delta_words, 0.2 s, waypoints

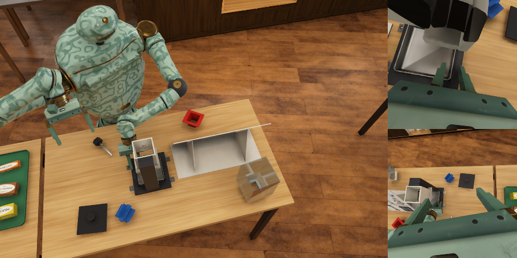R -416 907 567, 27 82 -50, -89 1 -46, 110. L -264 1269 625, 14 82 -56, -97 1 -23, 30. Base. Camera 2109, 1 84 55, 100 -1 0

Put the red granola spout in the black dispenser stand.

R right 0 L right 9 up 28 away 20 cw 1
